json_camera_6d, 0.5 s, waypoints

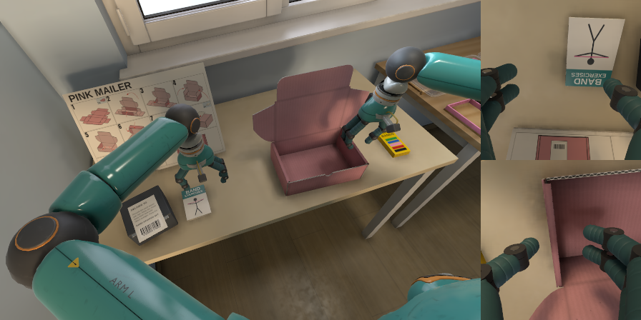R 344 -56 699, -4 63 78, -98 12 -15, 44, tips 0 -31 145, 12 30 146, -12 30 146. L -102 60 691, 8 60 79, -95 28 -12, 88, tips 0 53 146, 12 -51 147, -12 -52 147. Base. Camera 657, -8 -62 -78
{"right": {"position": [0.344, -0.056, 0.699], "rotation": [0.187, 0.768, -0.613, -0.982, 0.123, -0.146], "gripper": 0.044, "thumb": [0.000, -0.031, 0.145], "index": [0.012, 0.030, 0.146], "middle": [-0.012, 0.030, 0.146]}, "left": {"position": [-0.102, 0.060, 0.691], "rotation": [0.292, 0.746, -0.598, -0.953, 0.279, -0.118], "gripper": 0.088, "thumb": [0.000, 0.053, 0.146], "index": [0.012, -0.051, 0.147], "middle": [-0.012, -0.052, 0.147]}, "base": [0.000, 0.000, 0.000]}

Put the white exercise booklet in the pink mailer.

{"right": {"position": [0.344, -0.055, 0.700], "rotation": [0.187, 0.767, -0.614, -0.982, 0.124, -0.145], "gripper": 0.045, "thumb": [0.000, -0.032, 0.145], "index": [0.012, 0.031, 0.146], "middle": [-0.012, 0.030, 0.146]}, "left": {"position": [-0.146, 0.080, 0.695], "rotation": [0.316, 0.737, -0.597, -0.945, 0.297, -0.133], "gripper": 0.088, "thumb": [0.000, 0.053, 0.146], "index": [0.012, -0.052, 0.146], "middle": [-0.012, -0.052, 0.147]}, "base": [0.000, 0.000, 0.000]}
